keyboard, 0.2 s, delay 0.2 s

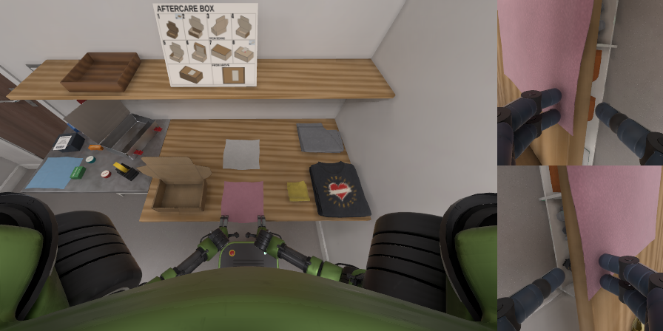R 69 981 191, 1 68 74, 0 -74 68, 34, tips 0 -24 145, 12 27 147, -12 27 147. L -132 981 191, 0 69 73, 0 73 -69, 34, tips 0 24 145, 12 -27 147, -12 -27 147. Base. Head 0 60. Camera 975, 0 87 50, 100 0 0

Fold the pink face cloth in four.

R> d1 i2 x9 thumb 0 3 -1 index 0 0 -1 middle 0 0 -1 L> d1 s1 i1 x8 thumb 0 -2 -1
